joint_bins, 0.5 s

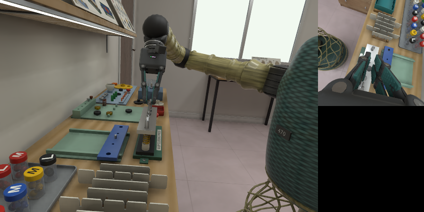R joints 97 53 102 123 -71 -74 -14, 599 -69 165, 4 48 -88, 100 -7 1, 14. Torso joints 446. Base. Camera 617 493 315, -8 -95 -30, -100 6 7

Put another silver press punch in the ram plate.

126 129 125 129 126 131 127 16 128 128 128 128
